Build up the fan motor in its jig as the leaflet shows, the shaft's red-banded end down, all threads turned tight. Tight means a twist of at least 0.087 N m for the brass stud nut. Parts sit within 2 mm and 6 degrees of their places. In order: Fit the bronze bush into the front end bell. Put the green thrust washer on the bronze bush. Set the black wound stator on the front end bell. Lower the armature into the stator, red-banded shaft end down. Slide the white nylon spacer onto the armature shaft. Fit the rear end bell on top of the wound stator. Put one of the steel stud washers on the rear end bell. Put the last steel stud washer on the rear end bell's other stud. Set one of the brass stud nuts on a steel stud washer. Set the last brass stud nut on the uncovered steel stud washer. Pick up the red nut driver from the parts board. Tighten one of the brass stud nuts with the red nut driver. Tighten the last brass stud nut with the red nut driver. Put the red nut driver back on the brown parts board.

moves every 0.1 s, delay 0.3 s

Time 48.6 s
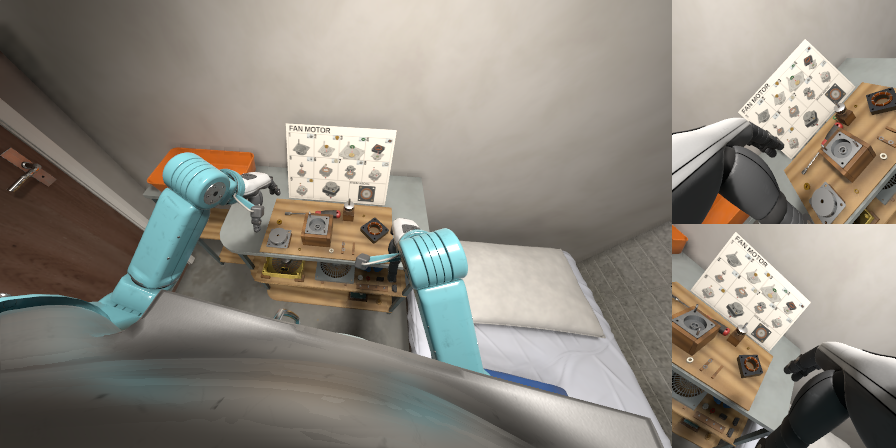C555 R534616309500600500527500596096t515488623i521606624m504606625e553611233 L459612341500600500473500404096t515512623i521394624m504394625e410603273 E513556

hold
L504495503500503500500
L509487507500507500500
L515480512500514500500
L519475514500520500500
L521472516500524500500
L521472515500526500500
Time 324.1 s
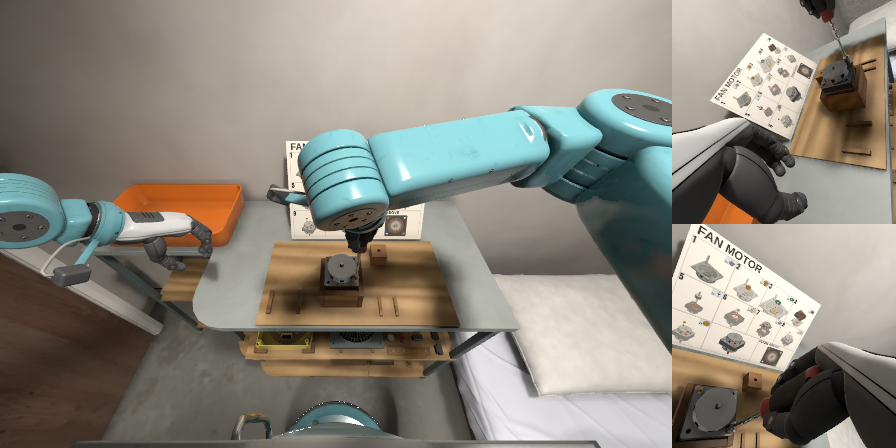C546 R513579316498600500565501576018t515529624i524561625m506562623e569528305 L430593319500600499433500426031t515476624i524430625m506430625e364538250 E500547

R500502498499553499500
R501500502502557500500
R500499504502546501500
R500500503501524501500t504515496
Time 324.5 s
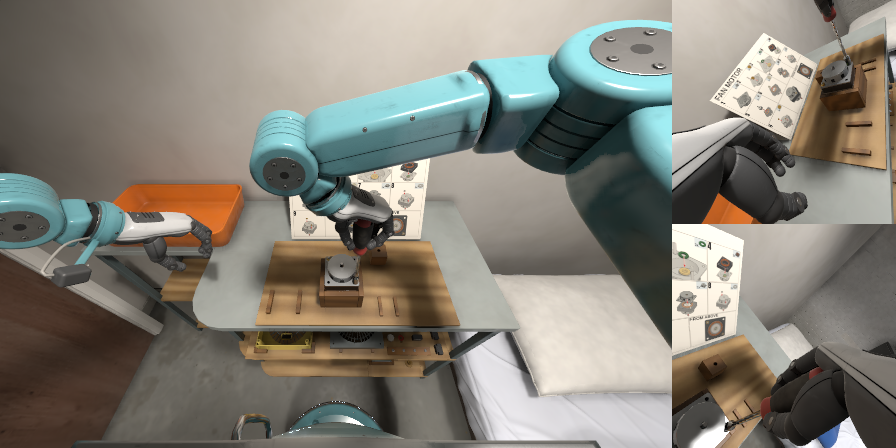C546 R513580315501600498599500511017t515529624i524561624m506561623e554512301 L430593319500600499433500426031t515476624i524430625m506430625e364538250 E500547

hold
hold
hold
Re496499497
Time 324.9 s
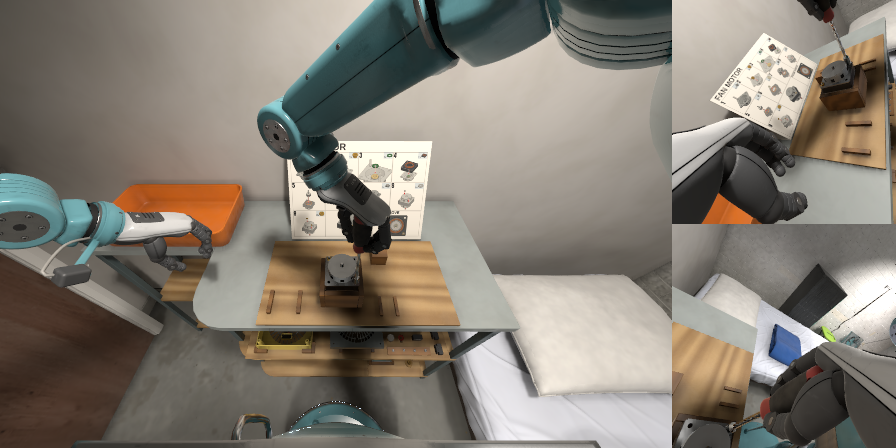C546 R513579316499600501587501450018t515528624i524561625m506561623e534494286 L430593319500600499433500426031t515476624i524430625m506430625e364538250 E500547

R500501500500495500500
R500501500500488500500e506500502
R500500500500487500500e510501506
R501500500500492500500t500514496
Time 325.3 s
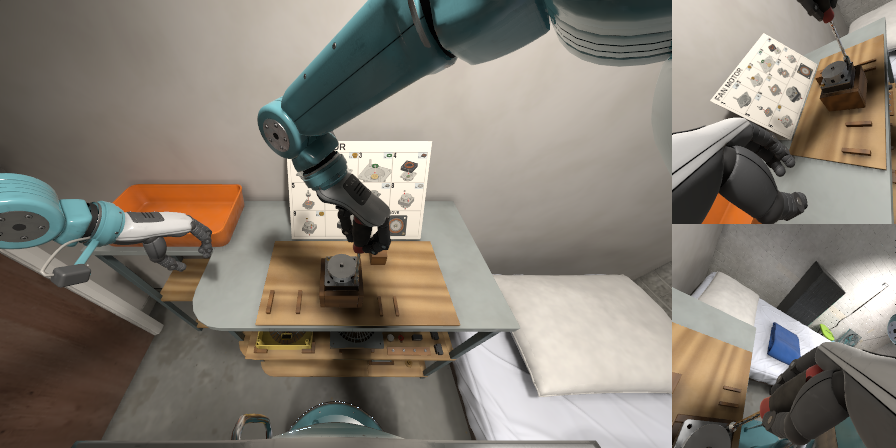C546 R513579316500600501587501450018t516529624i524561625m506561623e533494286 L430593319500600500433500426031t515476624i524430625m506430625e364538250 E500547

R500501500
hold
hold
R500500500
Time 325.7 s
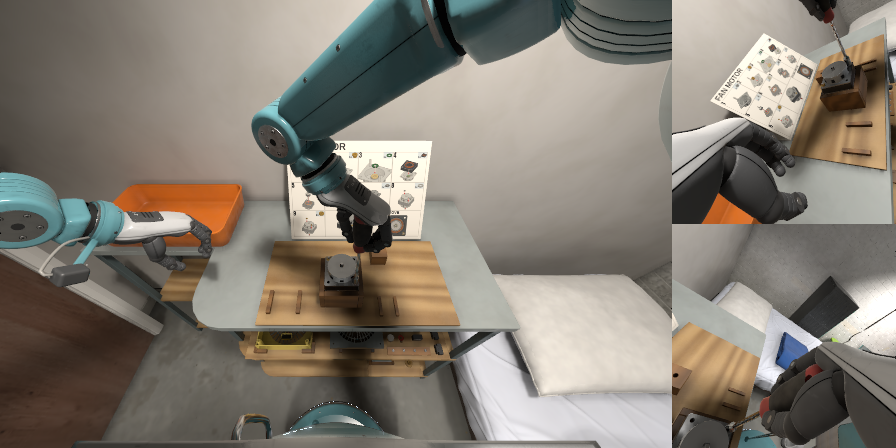C546 R513579316499600501593501463018t517529624i524561625m506561623e535494287 L430593319500600500433500426031t515476624i524430625m506430625e364538250 E500547

R500498500e504502503
R500496500e506502504
R501495500
R500494500
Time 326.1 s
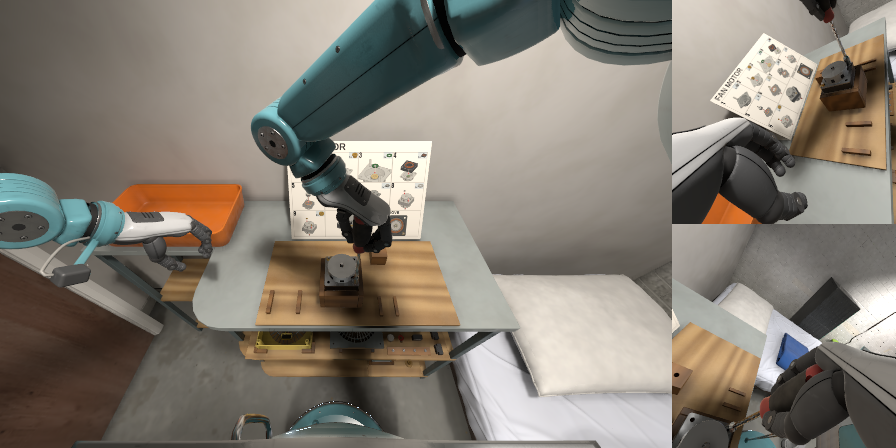C546 R513579316500600501593501464018t517529624i524561625m506561623e535494287 L430593319500600500433500426031t515476624i524430625m506430625e364538250 E500547

R500494500
R500496500
hold
hold
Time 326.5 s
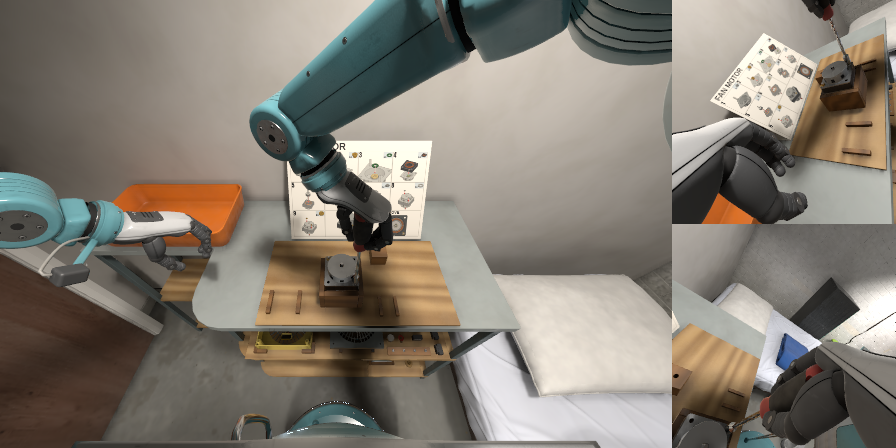C546 R513577316499600501593501464018t516529624i524561625m506561624e537493287 L430593319500600500433500426031t515476624i524430625m506430625e364538250 E500547

hold
R500500500500496500500e503501503
R501500500499477500500e515503508
R502500500499456500500e529506514
R501500500500445500500t499514496e539512519
